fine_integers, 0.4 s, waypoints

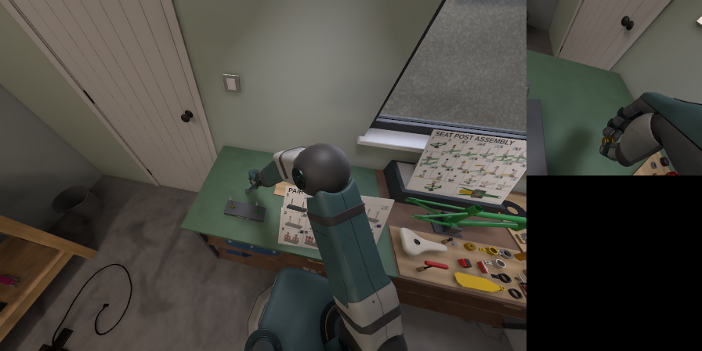R 450 458 127, 2 2 -100, 67 74 3, 10, tips 15 34 124, 24 57 125, 7 60 125. Base. Head 25 52. Camera 8 205 858, 56 26 -79, 42 -91 0
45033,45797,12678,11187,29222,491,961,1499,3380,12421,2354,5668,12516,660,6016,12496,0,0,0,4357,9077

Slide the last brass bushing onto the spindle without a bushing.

38675,41062,15906,10709,29394,582,0,1604,4687,11998,2208,5018,12272,625,5383,12228,-6,0,-2,4352,9077
